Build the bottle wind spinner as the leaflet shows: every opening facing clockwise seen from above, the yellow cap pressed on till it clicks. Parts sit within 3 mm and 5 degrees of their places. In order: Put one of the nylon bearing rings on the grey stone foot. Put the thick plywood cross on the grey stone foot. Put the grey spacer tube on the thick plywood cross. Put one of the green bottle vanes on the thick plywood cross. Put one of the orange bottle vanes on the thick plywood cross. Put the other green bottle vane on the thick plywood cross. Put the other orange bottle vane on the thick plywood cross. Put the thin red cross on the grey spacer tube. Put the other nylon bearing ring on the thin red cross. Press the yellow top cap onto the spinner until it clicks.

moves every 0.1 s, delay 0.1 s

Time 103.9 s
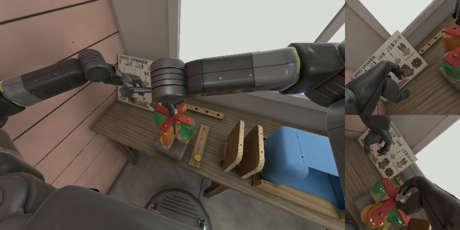C551 R501585326510599499504501600018t516531624i524564625m507563625r490543556l478542551e574528295 L459596357500600500449500414036t515479624i524427626m506428625r490460566l479461560e380554294 E516548

R501497499t500498500i500501500m500502500
Rt500498500i500502500
R501496499t500497500i500503500m500503500
R501488498t500497500i500504500m500503500
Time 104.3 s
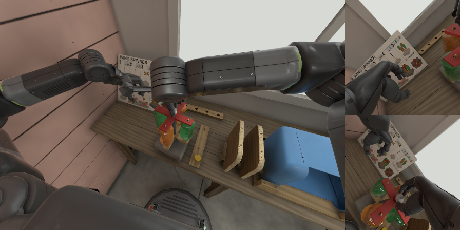C551 R501584326510599499504501600023t516528624i524566625m507565625r490543556l478542551e574528295 L459596357500600500449500414036t515479624i524427626m506428625r490460566l479461560e380554293 E516548

R504480499i500502500r500499501l500499501
R516483498500501500500t500493500i500507500m500507500r500499502
R532491498500503501500t500493500m500507500r500498506l501498505
R547501497500505502500m500506500r500499504l501499504
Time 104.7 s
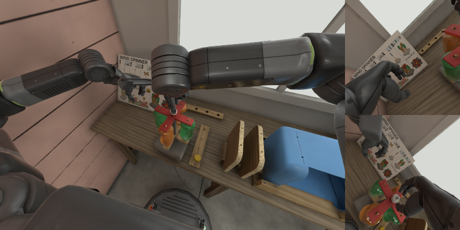C551 R503579326510600499504501600030t516525624i524570625m507569625r490542557l478541551e577525294 L459596357500600500449500414036t515479624i524427626m506428625r490460566l479461560e381554294 E516548

R555507497500506502500r500499503l501499506
R556515495500507502500t500498500r500498503
R552522492501508502500r500498503l501499504
R541533486501508502500r500499503l500500502
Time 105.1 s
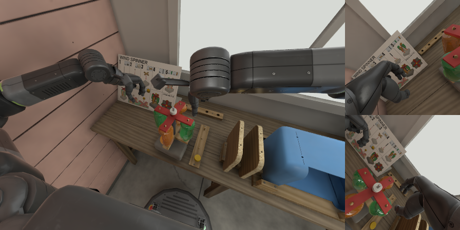C551 R522581325507600498512501599041t515519624i524575625m507575625r490540562l478540557e594528287 L459596357500600500449500414036t515479624i524427626m506428625r490460566l479461560e380554294 E516548

R529542482500508501500l500500501
R516549478500508502500r500501501
R506552477501508502500r500501501
R498552476501507502500r500501501
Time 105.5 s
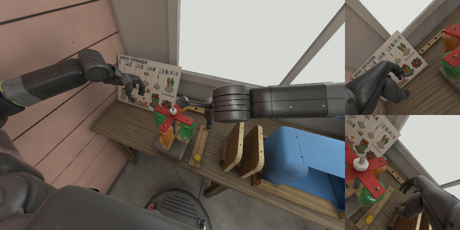C551 R534597319504600498522501597042t515518624i524575625m507575625r490539564l478539559e604537283 L458596357500600500449500414036t515479624i524427626m506428625r490460566l479461560e380554294 E516548

R493552476501507501500r500501501
R491552476501507501500r500500501
R490551476501506502500
R492546480500505502500
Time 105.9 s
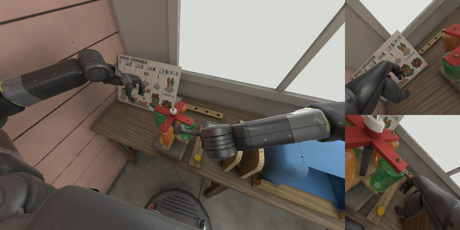C551 R532618310502600500532500595042t515518624i524575625m507575625r490540566l478539559e600551288 L458596357500600500449500414036t515479624i524427626m506428625r490460566l479461560e380554293 E516548

R494540484500504501500
R497531491
R499523495
R500512498
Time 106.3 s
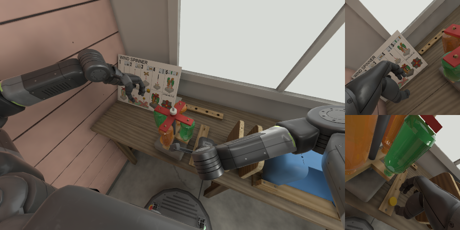C551 R530635304500600500537500593042t515518624i524575625m507575625r490540566l478539559e595564290 L459596357500600500449500414036t515479624i524427626m506428625r490460566l479461560e380554294 E516548

hold
hold
hold
R501506500
R500514500501501501500
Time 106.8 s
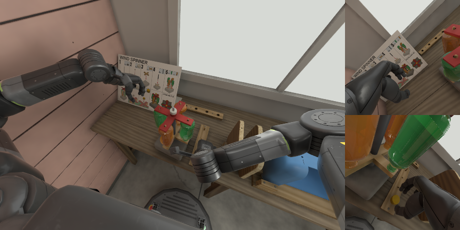C551 R529638304500600500537500593042t515518624i524575625m507575625r490540566l478539559e594566290 L459596357500600500449500414036t515479624i524427626m506428625r490460566l479461560e380554294 E516548

R500519499
R500518499t500503500i500498500m500497500
R501512500t500505500i500496500m500495500
R500508499m500495500
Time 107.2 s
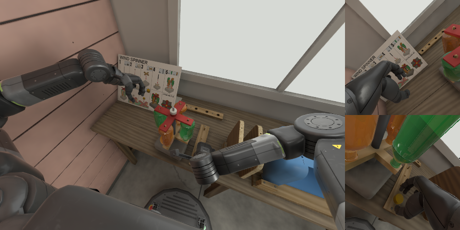C551 R529644304500600501538500593042t515518624i524575625m507575625r490540566l478539559e593570289 L459596357500600500449500414036t515479624i524427626m506428625r490460566l479461560e380554294 E516548

Rt500504500i500496500m500495500
Rt499504500i500496500m500495500
Ri500496500m500495500
Rt500504500i500496500m500495500
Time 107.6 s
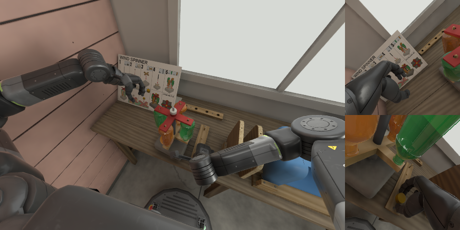C551 R529647304500600500538500593030t515524624i524570625m507568625r490540566l478539559e593571289 L459596357500600500449500414036t515479624i524427626m506428625r490460566l479461560e380554294 E516548

Rt500501500i500496500m500497500
Rt500499500i500496500m500500499
Ri500496500
Ri499495500
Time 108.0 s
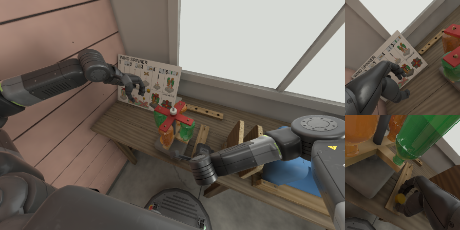C551 R529647304500600501538500593026t515524625i524565625m507565626r490540566l478539559e593571289 L459596357500600500449500414036t515479624i524427626m506428625r490460566l479461560e380554294 E516548

Rt501509498i499498499m499495499r500500499
R501494499t502517496i499496498m499492498r500500497l501500497
R501485500t501515497i499497499m500494499
R502472502500499500500t501514497i499494499m500494498r500500497
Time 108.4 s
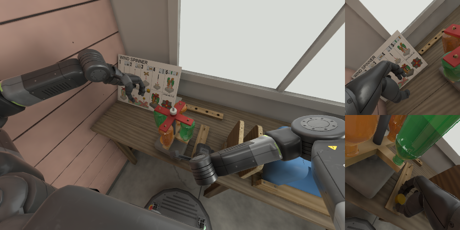C551 R529646304500600500538500593024t515525624i524564625m506564625r490540565l478539559e593571289 L459596357500600500449500414036t515479624i524427626m506428625r490460566l479461560e380554294 E516548

R502461505500497500500t500514496i499493498m500492497r500500497l501500498
R503452508500495500500l501500498
R503447509500494500500r500500497l500500498
R504444510500494500500r500500497l500500498
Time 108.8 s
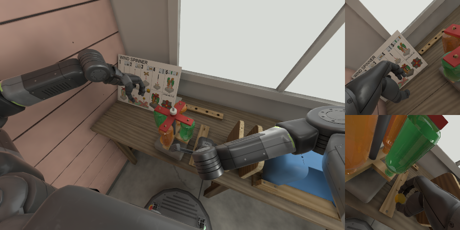C551 R530632306500600501535500594023t515526624i524564625m506564625r490540561l479539555e596561289 L459596357500600500449500414036t515479624i524427626m506428625r490460566l479461560e380554294 E516548

R503443510500494500500
R503443511500494500500t501514497r500501498l500501498
R502442511500494500500
R498443512500493500500
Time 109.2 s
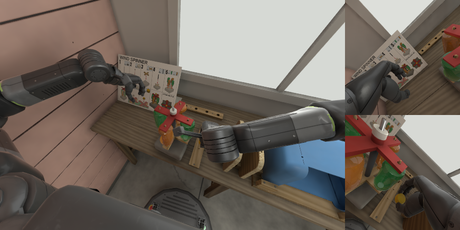C551 R531610310500600501527500596023t515526624i524564625m506564625r490540559l479540553e602545287 L459596357500600500449500414036t515479624i524427626m506428625r490460566l479461560e380554294 E516548

R494444513500493500500r500501499l500501499
R486447515500493500500
R478451516500493500500
R467460518500493500500t500514496r499501499l500501499
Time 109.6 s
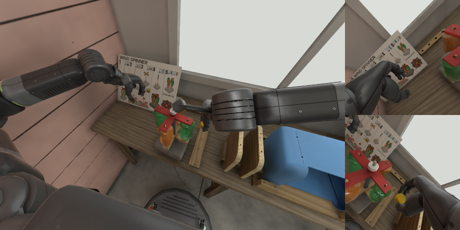C551 R528589316500600501518500598023t515526624i524564625m506564625r490541557l478541552e603532283 L458596357500600500449500414036t515479624i524427626m506428625r490460566l479461560e380554294 E516548

R458471519500493500500
R453480518500493500500
R453485517500494500500r500502499
R461493513500495501500t500516496i499493498m500492497
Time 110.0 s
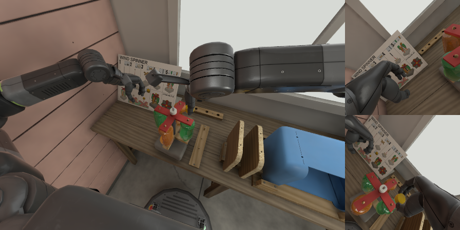C551 R512576323500600500508500600023t515526624i524564625m506564625r490542556l478542551e590525289 L458596357500600500449500414036t515479624i524427626m506428625r490460566l479461560e380554293 E516548

R475503508t501518495i499492498m500491496
R488508503501499501500t501520494i498491497m499489495
Rt500514497i499494499m499492497
R501501499i499494498
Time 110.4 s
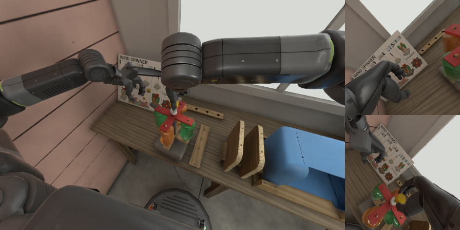C551 R501576327500600499504501600023t515526624i524564625m506564625r490543556l478542551e580526293 L459596357500600500449500414036t515479624i524427626m506428625r490460566l479461560e381554294 E516548

R501500499
hold
hold
hold
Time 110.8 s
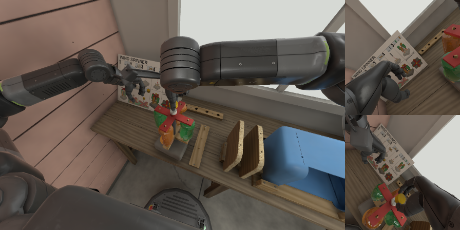C551 R501577327499600500504500600023t515526624i524564625m506564625r490543556l478542551e579526293 L459596357500600500449500414036t515479624i524427626m506428625r490460566l479461560e380554294 E516548

R501499498500500499500
R501500497500500497500
R500502497500500497500
R500504498500500498500
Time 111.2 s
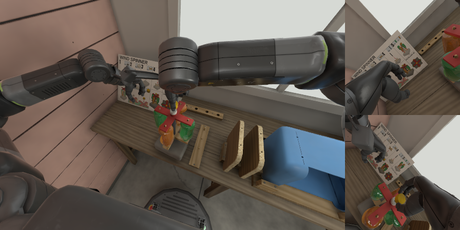C551 R501577327502600500504500600023t515526624i524564625m506564625r490543556l478542551e579525293 L459596357500600500449500414036t515479624i524427626m506428625r490460566l479461560e380554294 E516548

R500505499500500499500
R501506499
hold
hold
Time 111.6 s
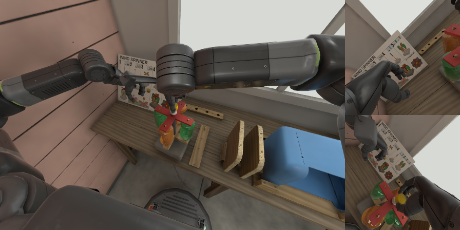C551 R501580327503600500504500600023t515526624i524564625m506564625r490543556l478542551e578526294 L459596357500600500449500414036t515479624i524427626m506428625r490460566l479461560e380554294 E516548

hold
R501504498t500517495i499493498m500491496
R500508498t501522493i498491497m500489495
R500510498t501523492
R500509498t501524492i498489497m500488495
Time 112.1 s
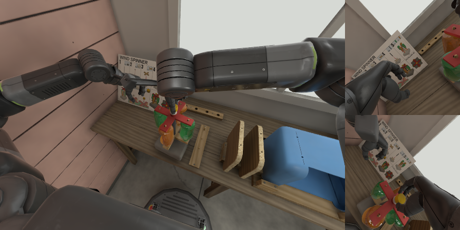C551 R501581327503600500504500600022t515526624i524564625m506563625r490543556l478542551e578527294 L459596357500600500449500414036t515479624i524427626m506428625r490460566l479461560e380554294 E516548

R501509498t502527491i498488497m500486495 L501499499
Rt503530490i498486496m500484494
Rt503533488i498485495m500483493
Rm499483493
hold
